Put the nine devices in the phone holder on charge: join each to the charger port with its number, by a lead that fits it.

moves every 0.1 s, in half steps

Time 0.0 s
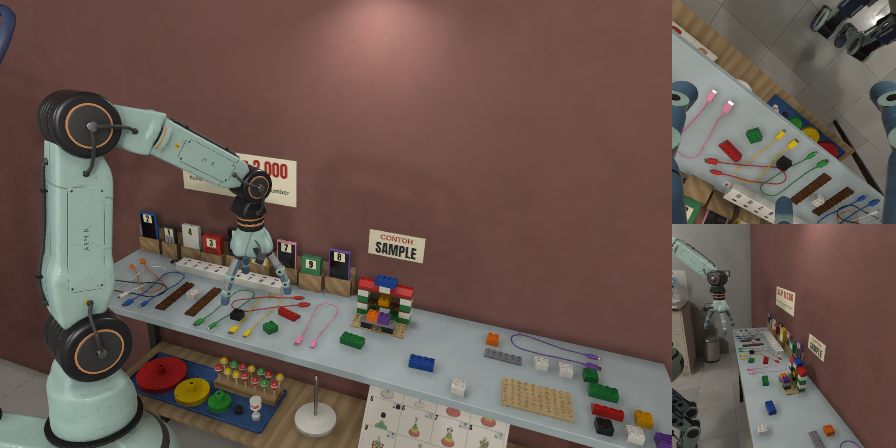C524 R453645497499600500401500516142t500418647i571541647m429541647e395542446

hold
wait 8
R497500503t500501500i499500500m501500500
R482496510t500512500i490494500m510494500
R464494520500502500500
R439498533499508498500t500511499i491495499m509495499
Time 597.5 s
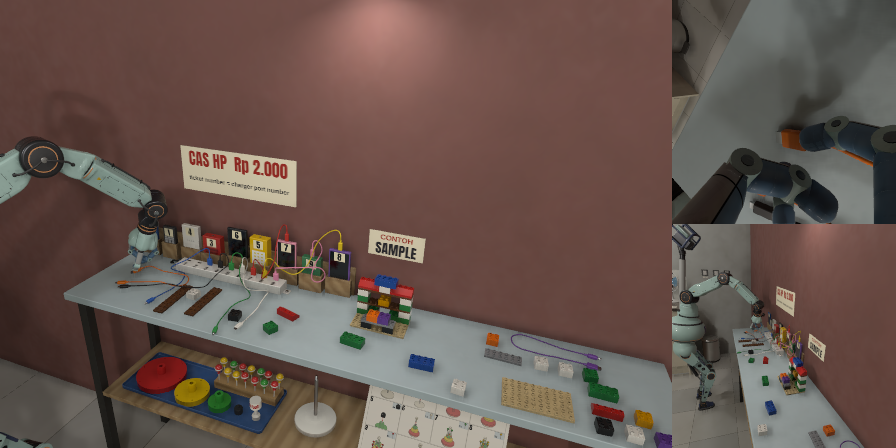C524 R334699619460591510589541480032t500527599i519511633m481511633e303592567

R503498500499480498500
R503498500499480498500t500501502
R503498500500480500500t500501503
R503498500500480500500
R503500500500480500500t500500501
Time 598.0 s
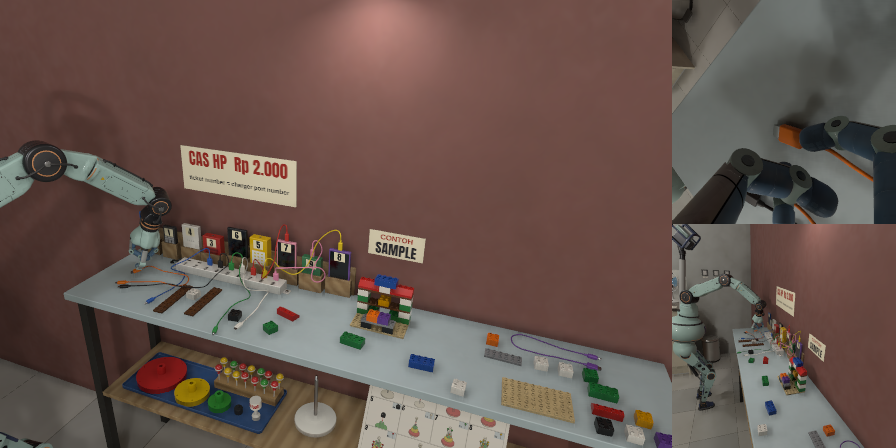C524 R334699619460591502591540497032t500529603i519511633m481511633e304595569

R503500500500480500500
R504498499500480500500
R504498499500480500500t500500499
R504500499498480501500
R506500501499480498500t500500501
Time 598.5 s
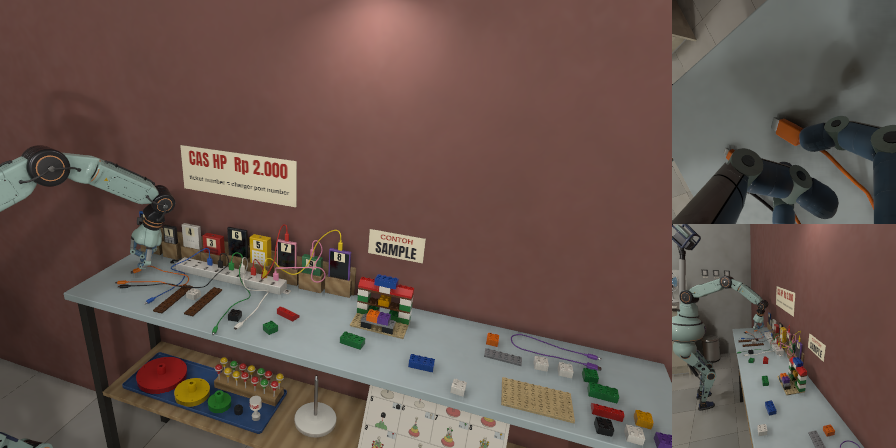C524 R336699618460591494590541514032t500529602i519511633m481511633e304599571

R506500501499480498500t500500501
R506500501500482500500
R506500501500482500500
R504498502500488500500
hold
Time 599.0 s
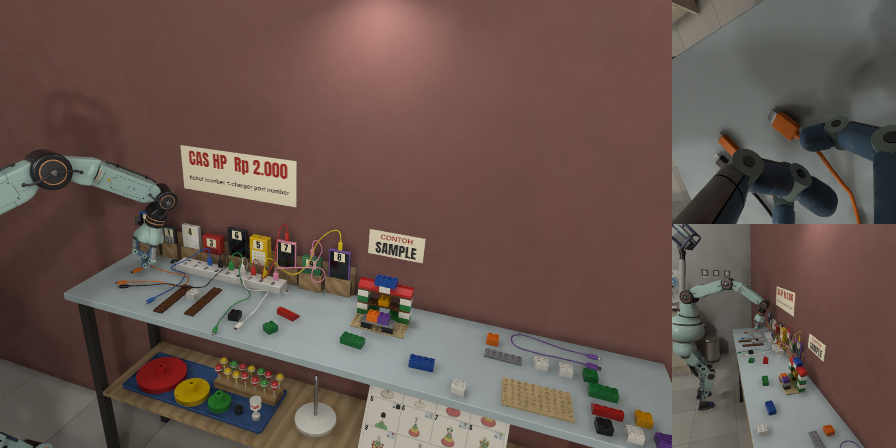C524 R337698619461591488587540527032t500528603i519511633m481511633e304602573

Rt500500499
Rt500500499
R500502500t500499500
R494510499503494490500t500500501
R488518497506488478500
R485520496510486473500
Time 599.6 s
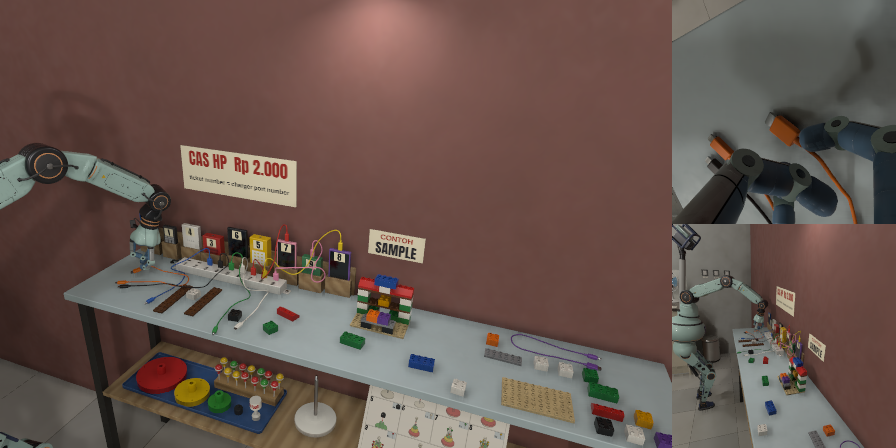C524 R336701618471595489589531533032t500528603i519511633m481511633e301598573

R488520497512486472500
R490522497510488476500
R492522499506492481500
R494522499503496490500
R497518500
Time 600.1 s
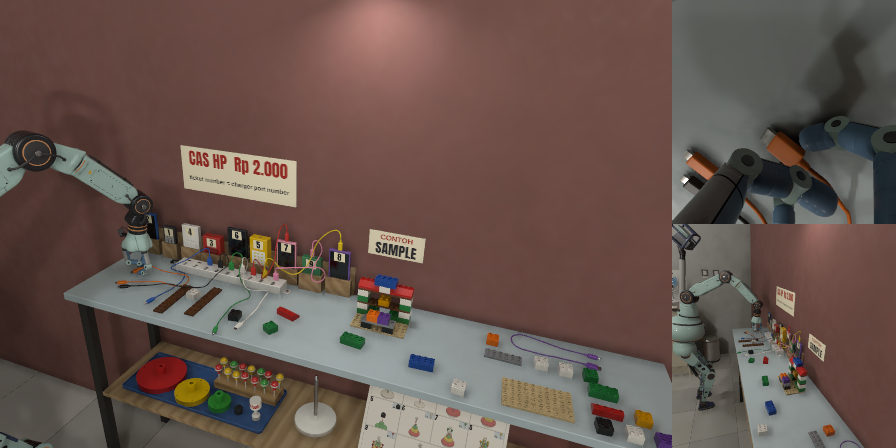C524 R334707618487599494590514542032t500529603i519511632m481511632e295589573

hold
R499508498500500500500
hold
hold
R498502501
R498498501500500500500
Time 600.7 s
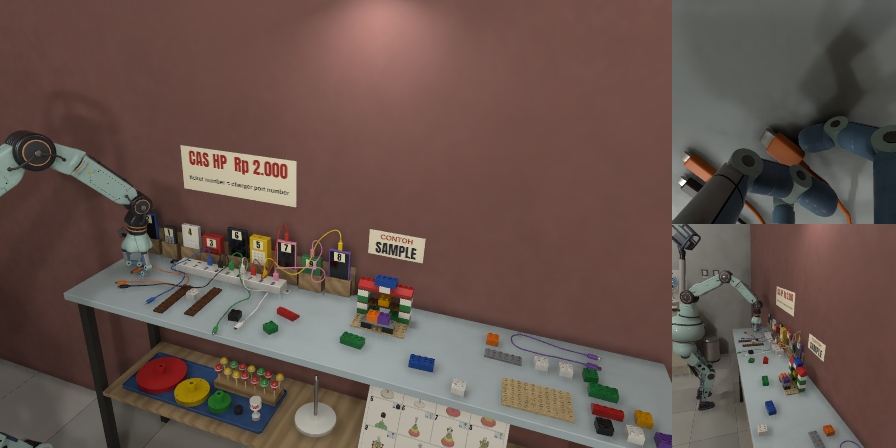C524 R334707618488599494590513542032t500529603i518511632m481510632e295589573

hold
hold
Rt500500499
R501500502t500500498
Ri495497502m505497502
Rt500499500
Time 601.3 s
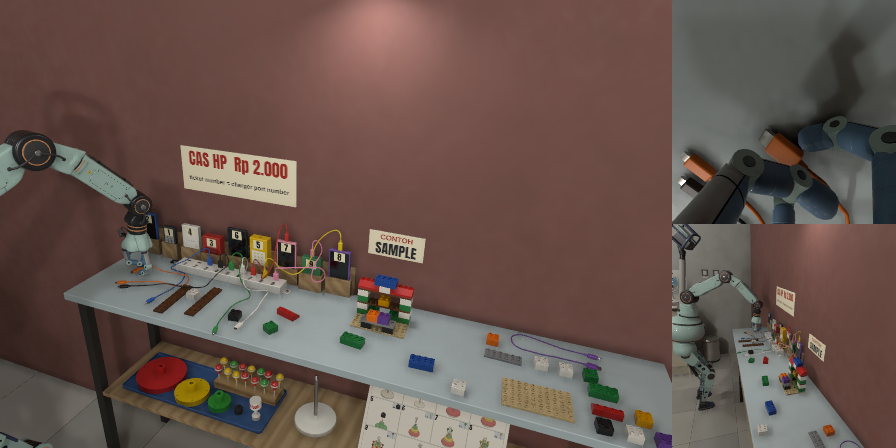C524 R334707618488599494590513542029t500529601i517510633m483510633e295589573

Rt500500501i491495494
Ri492496493m505497501
Rm509495494
Ri496499497
Rt500499498i496500499
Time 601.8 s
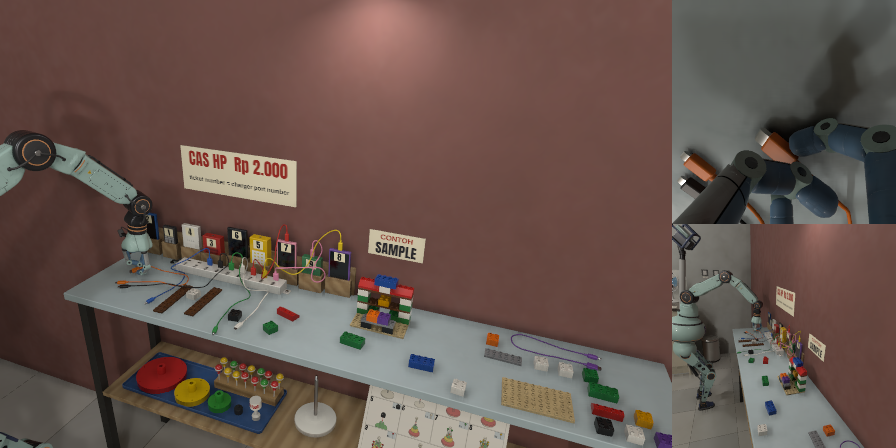C524 R334707618488599494590513542023t500529602i514506630m486505633e295589573

Rm508499495
hold
Rt500499498
Rt500500499i494499497
hold
hold
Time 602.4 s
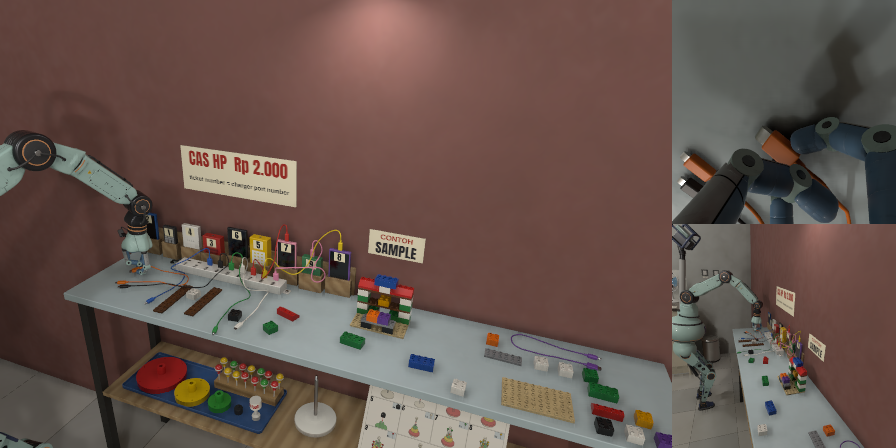C524 R334707618488599494590513542023t500528599i515506631m486505632e295589573

R498486497
R497468490503500500500
R500452480511494505500
R505444469520488508500
R521448460531482509500
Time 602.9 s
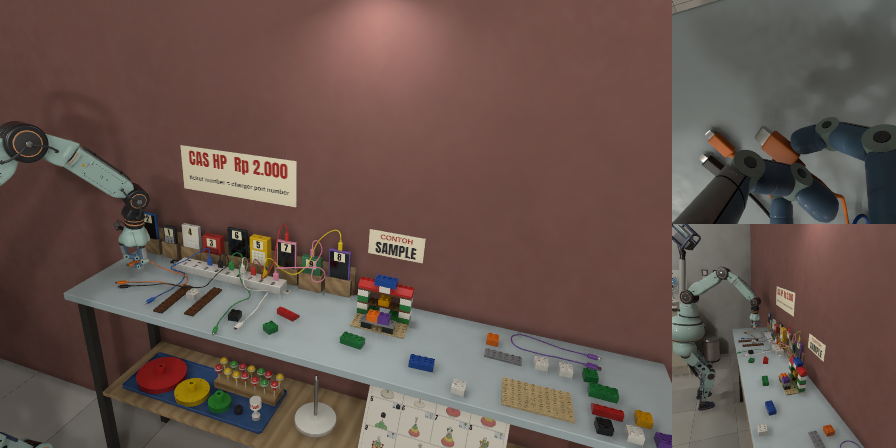C524 R334698614486599502588512547023t500528599i515506631m486505632e294581567

R533456457537480510500
R524476472526486506500
R510492490
R501500502501498502500
R500500503
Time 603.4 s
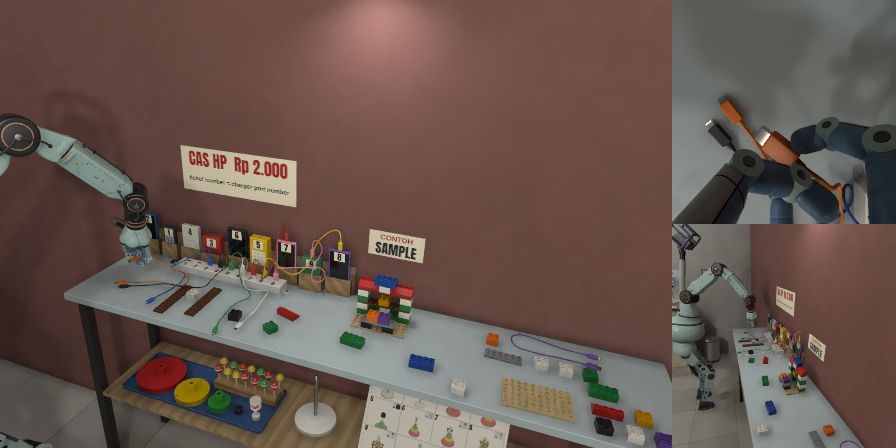C524 R338692609480596518582506557023t500528599i515506631m487505632e296575559

hold
R500498497502500499500t500500501
R512492489509498499500
R528484480518494497500t500499498
R544482476527488493500t500499499
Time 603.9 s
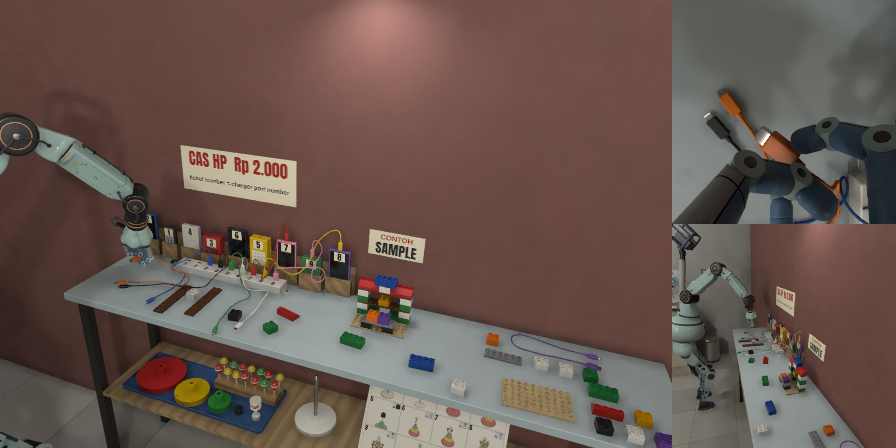C524 R341690607481595524581501559023t500528600i515506631m487505632e297574556

R551482475536484489500t500499499
R552484482540482483500t500500499
R551488488538480477500
R550492491533480471500
R549494492531482468500
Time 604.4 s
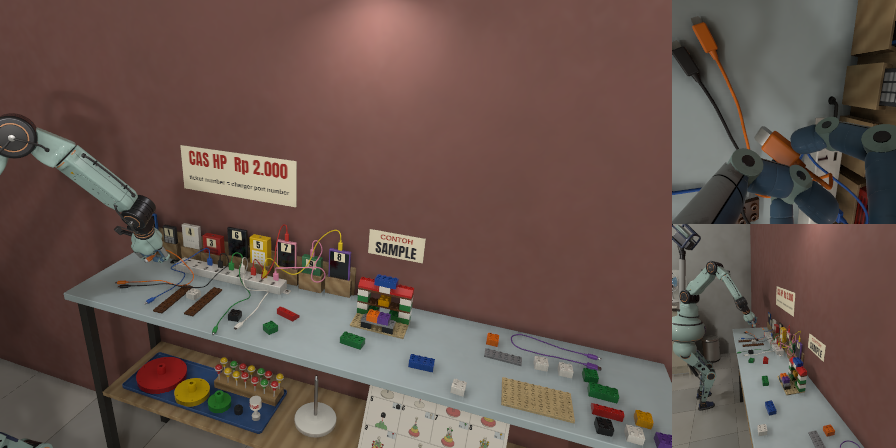C524 R355686604489585552567468567022t500527597i515506631m487505632e303573547

R550498494529484464500
R550500494523484461500
R548502502520484459500
R545502512517484455500
R544502520514484455500
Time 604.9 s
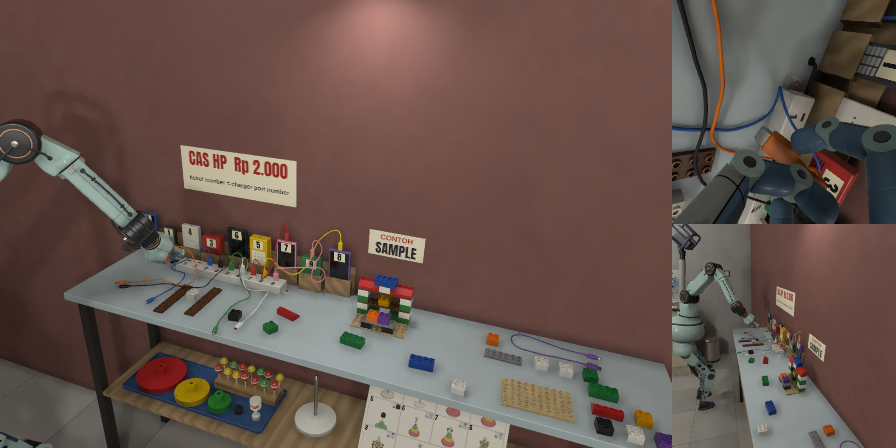C524 R369686604508572569539434565022t500527597i515506631m487505632e308576544

R544502527512484455500
R542504534507486458500
R537506535503488460500
R531506532503492470500
R522504526503494483500
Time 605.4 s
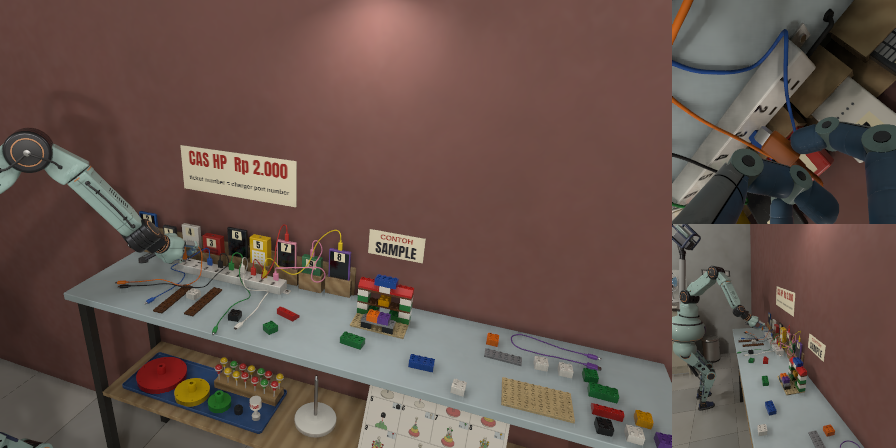C524 R380687612523562575505422563022t500527597i515506631m487505632e311582547

R512502516501498492500
hold
hold
hold
R506516508508502497500
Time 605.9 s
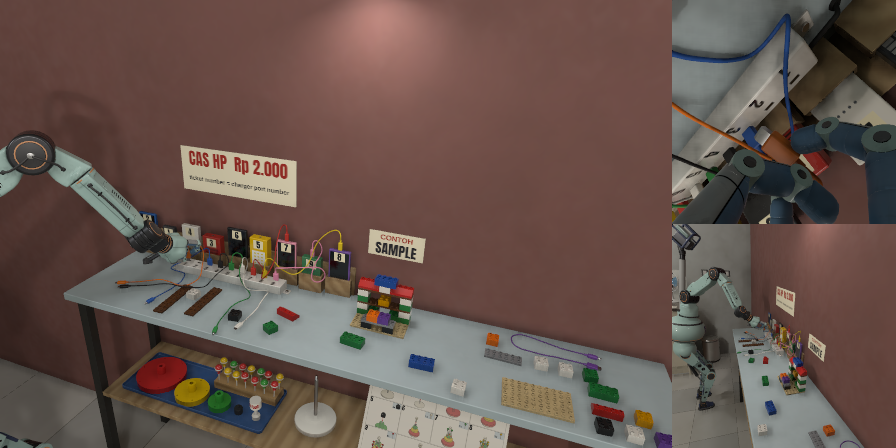C524 R381687614525561575501422563022t500527597i515506631m487505632e312583548

R512532521515504497500
R517530537521506495500
R520516548523506494500
R517508544519506496500
R516504535515504497500
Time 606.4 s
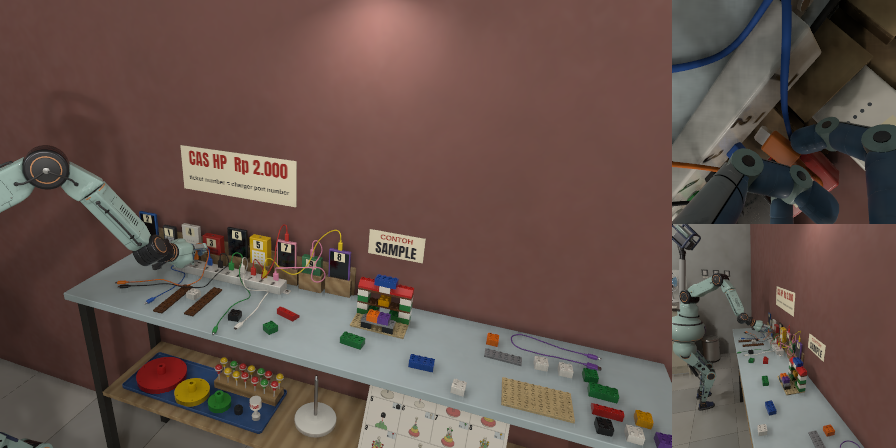C524 R386693624531547583501413549022t500527597i515506631m487505632e316595553

R508500521
hold
hold
R500500500
hold
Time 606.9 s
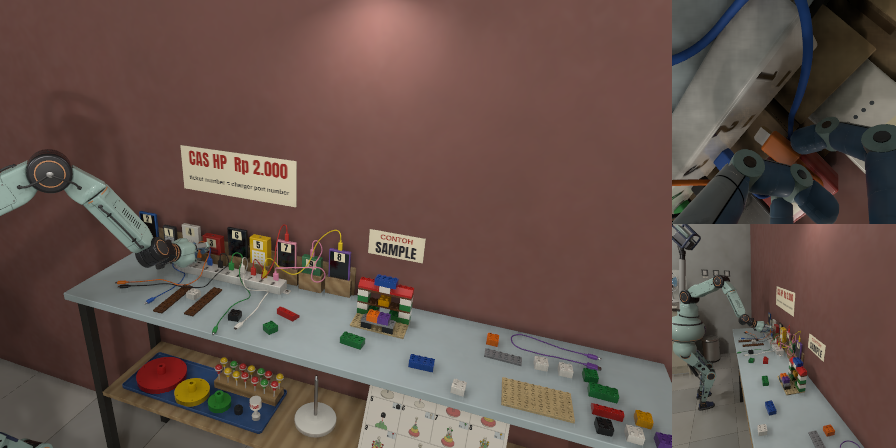C524 R387692627532544584500411546022t500527597i515506631m487505632e317597554

R501504502502500499500
R503510500504498499500
R503514500
R502514499
R500508500
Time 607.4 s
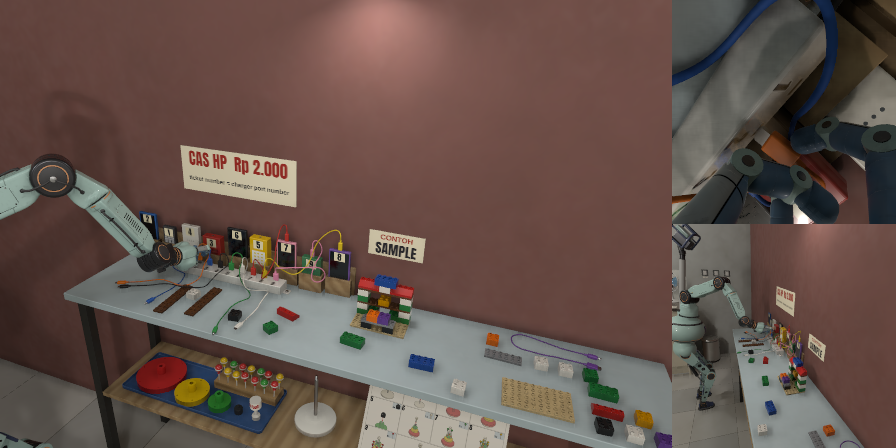C524 R387695627531542585500410544022t500527597i515506631m487505632e318600554

R500504500
hold
hold
R498500501
hold
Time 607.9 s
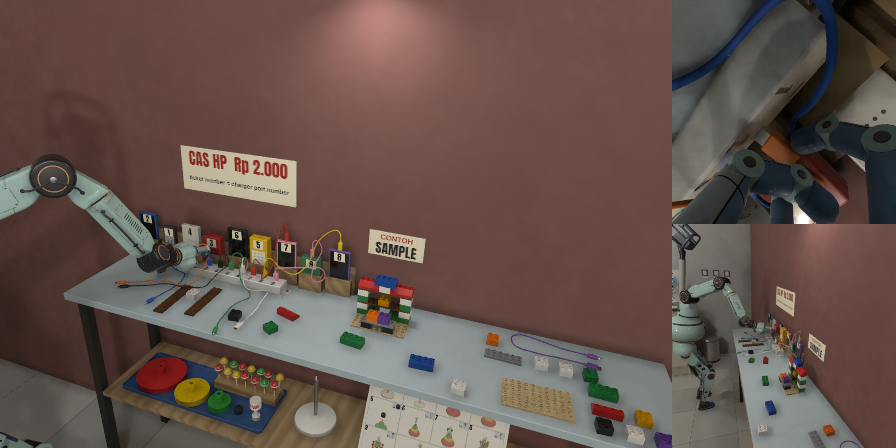C524 R387695627531542585499410544022t500527597i515506631m487505632e318600554

R497502500
hold
R500504500
hold
R500504500
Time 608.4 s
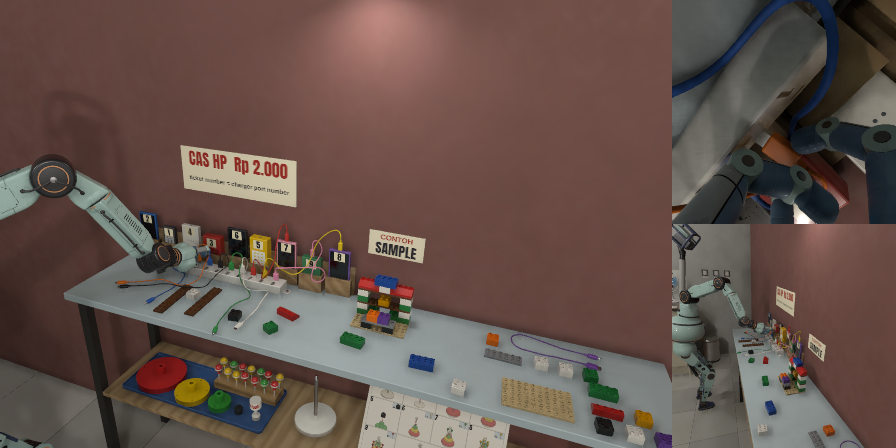C524 R387696627531542585499410544022t500527597i515506631m487506632e318600554

hold
hold
hold
hold
hold
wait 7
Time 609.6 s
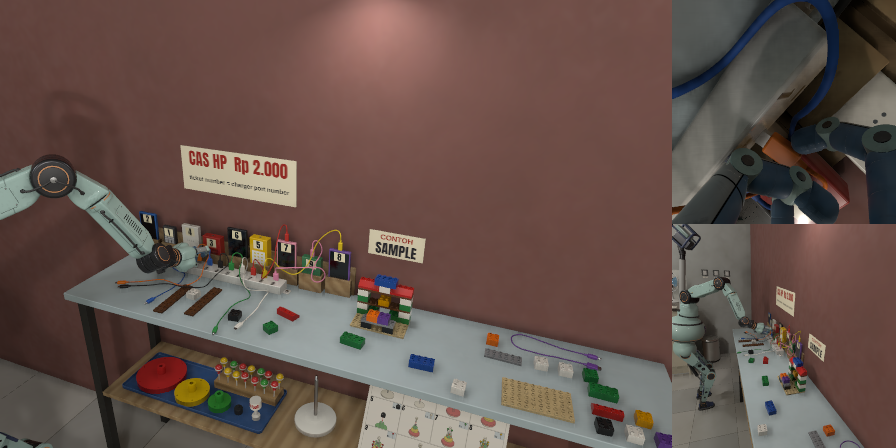C524 R387696627531542585499410544022t500527597i515506631m487506632e318600554

hold
hold
hold
R501504502
R501504502501500502500
R500504500502500503500
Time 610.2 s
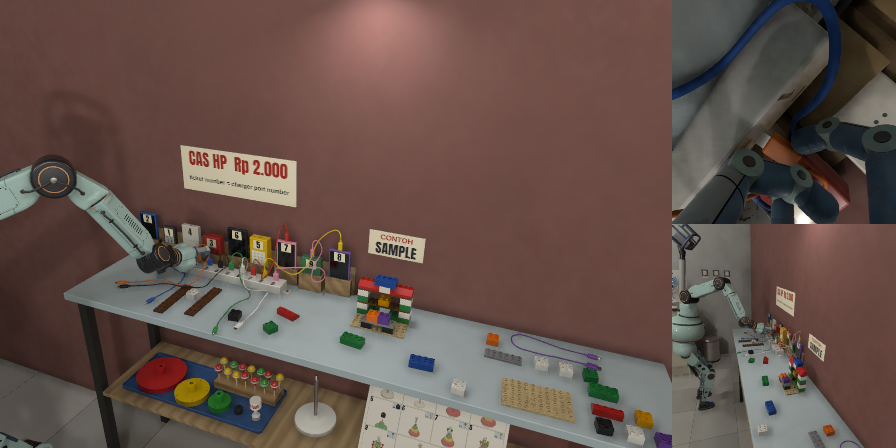C524 R387696627531542585500410544023t500527597i515506631m487506632e318601554

R502504499502500506500
R502506499502500506500
R502506499502500506500
hold
Rt500500503
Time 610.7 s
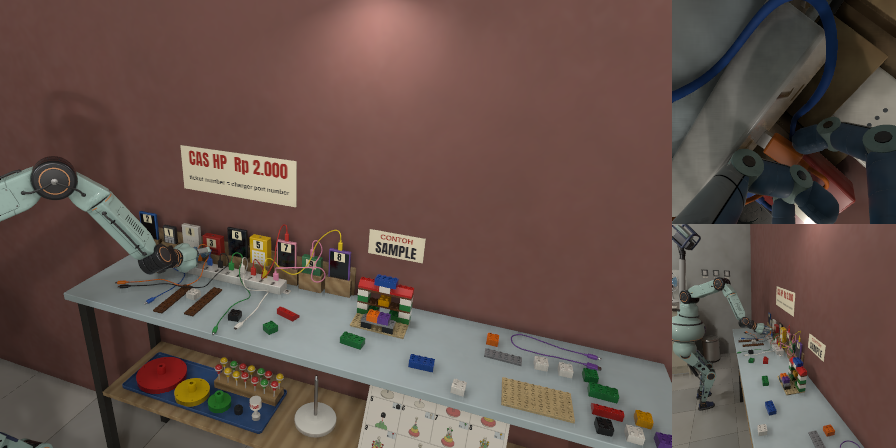C524 R387696627529542586504410542023t500527597i515507631m487507632e319601554

Rt500499500
hold
R500504500501500502500
R499504498502500503500t500499498
R500504497503500508500
R499504496504500509500
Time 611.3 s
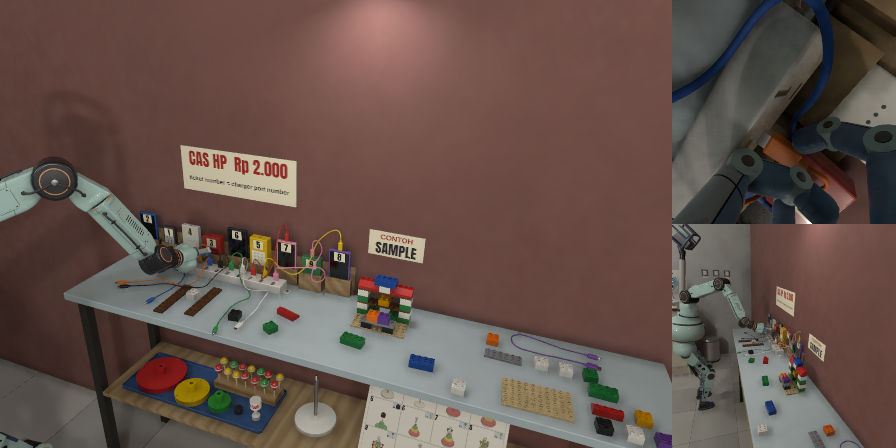C524 R387696627528541587507409541022t500526595i515507631m487507632e319602553

R499504496501500509500
R499506496491500509500
R500504497481500511500
R499504498477500512500
R499502498475500510500t500502504
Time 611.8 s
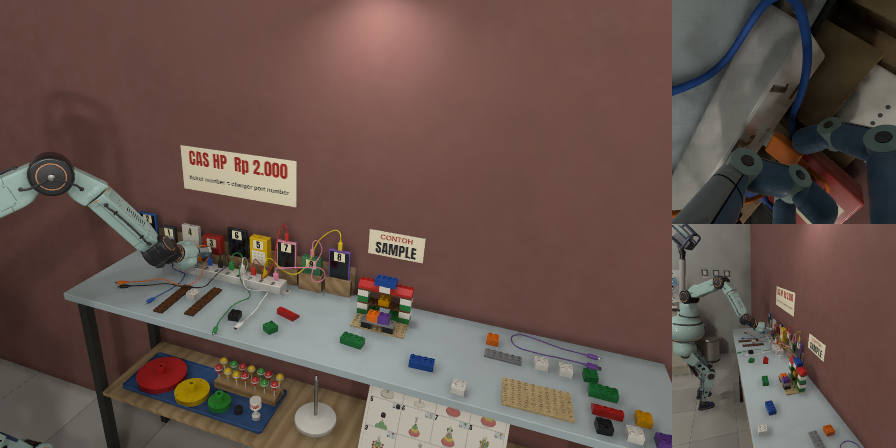C524 R387696626524554581514416552022t500526596i515507631m487508632e318598553

R499502498475500510500t500501501
R499502498475500510500
R502502499485500506500
R502504499494500502500
Rt500500501
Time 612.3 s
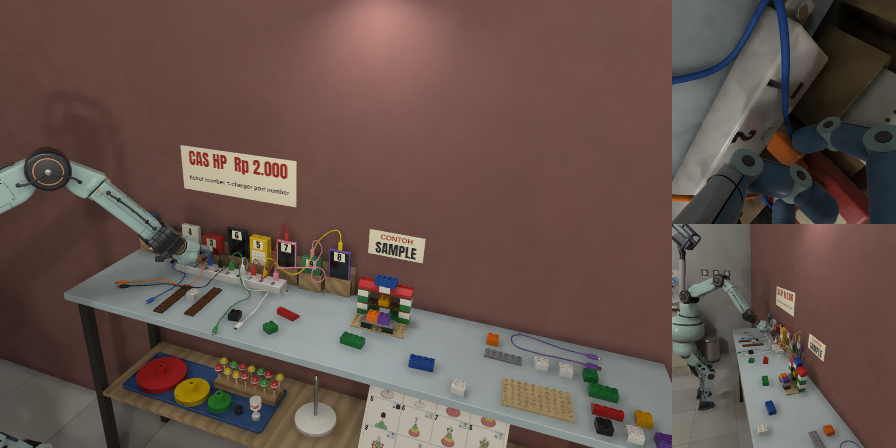C524 R387696625521565573518424563023t500527597i516507631m487508632e316595554

R499504498498500501500
hold
hold
R502506499
hold
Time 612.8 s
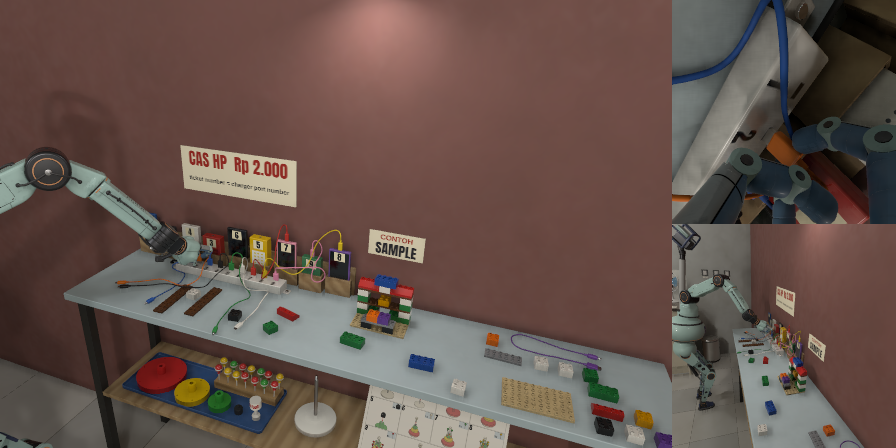C524 R387697625521566572518425563023t500527598i516507631m487508632e316595554

R500508497
R498508497
R499508498
R502510499
hold
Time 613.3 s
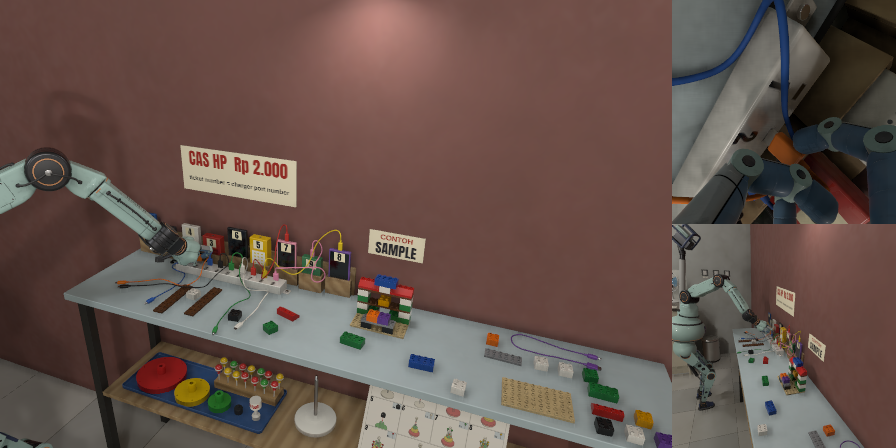C524 R387697625521566572518424563023t500527598i516508632m487509632e316596554

hold
hold
R500504500
R500502500
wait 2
R500504500495500504500t500479524i502503501m495502501
